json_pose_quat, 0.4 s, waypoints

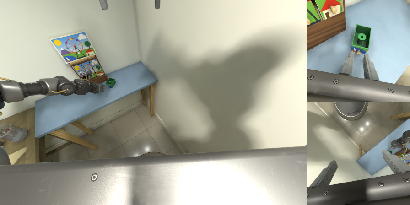R 441 31 570, 0 0 -100, 0 100 0, 110. L 674 339 52, 66 -25 -71, -34 -94 0, 23. Base. Camera 120 -4 638, 55 -3 -84, -6 -100 0
{"right": {"position": [0.441, 0.031, 0.570], "rotation": [0.000, 0.000, 1.000, 0.000], "gripper": 0.110}, "left": {"position": [0.674, 0.339, 0.052], "rotation": [0.068, 0.910, -0.161, 0.375], "gripper": 0.023}, "base": [0.000, 0.000, 0.000]}

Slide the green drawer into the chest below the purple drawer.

{"right": {"position": [0.441, 0.030, 0.570]}, "left": {"position": [0.687, 0.334, 0.029], "rotation": [0.068, 0.910, -0.161, 0.376]}}
